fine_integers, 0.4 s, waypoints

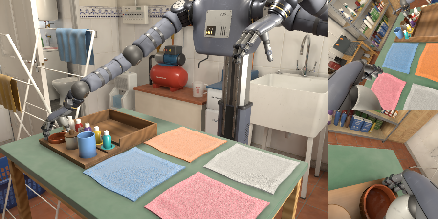R 700 -392 36, 0 0 -100, 66 -75 0, 92, tips 15 -7 125, 21 100 126, 4 101 126, -13 101 122, -28 98 106. L 380 281 382, 0 0 -100, -77 64 0, 96, tips 15 12 123, 21 -106 124, 4 -106 125, -13 -107 122, -28 -104 102. Base. Camera 1237 634 507, -73 -61 -32, -64 77 -1
69978,-39220,3578,29381,11113,-26,9235,1477,-682,12462,2104,10039,12579,359,10067,12550,-1276,10126,12172,-2758,9821,10554,37977,28056,38200,-13260,28450,29,9600,1503,1198,12309,2111,-10567,12423,396,-10621,12530,-1255,-10691,12154,-2814,-10437,10222,0,0,0

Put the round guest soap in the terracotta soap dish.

69978,-39219,4059,29383,11110,-31,9364,1486,-706,12484,2097,10046,12583,365,10100,12547,-1270,10116,12163,-2828,10087,10405,37973,28052,38202,-13261,28452,26,9600,1503,1197,12309,2112,-10565,12424,394,-10619,12530,-1257,-10691,12154,-2816,-10437,10222,0,-2,2
